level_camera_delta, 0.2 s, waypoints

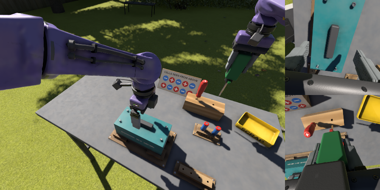R 364 276 422, -1 100 -2, 89 0 -45, 46. L 2 399 287, 0 100 0, 45 0 89, 94. Base. Head 3 45. Camera 571, 0 71 70, 100 0 0

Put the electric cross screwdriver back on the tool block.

R503546501500500500490 L499500500500500500500 B500500500
